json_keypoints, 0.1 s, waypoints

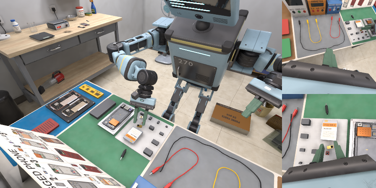R 597 -66 892, 50 14 -86, 28 -96 1, 32. L 457 305 1042, 58 -27 -77, -44 -90 -1, 0. Base. Camera 984 209 1452, -63 -44 -64, -57 82 0
{"right": {"points": [537.5, -82.1, 995.1, 590.2, -40.6, 892.2, 604.7, -90.6, 892.6]}, "left": {"points": [387.3, 338.1, 1134.4, 452.2, 296.3, 1042.0, 460.9, 314.3, 1042.1]}, "base": [0.0, 0.0, 0.000]}

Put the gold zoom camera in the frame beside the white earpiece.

{"right": {"points": [537.5, -82.3, 995.2, 590.2, -40.7, 892.4, 604.7, -90.7, 892.7]}, "left": {"points": [387.7, 338.3, 1134.1, 452.4, 296.3, 1041.6, 461.1, 314.3, 1041.7]}, "base": [0.8, -0.4, 0.000]}
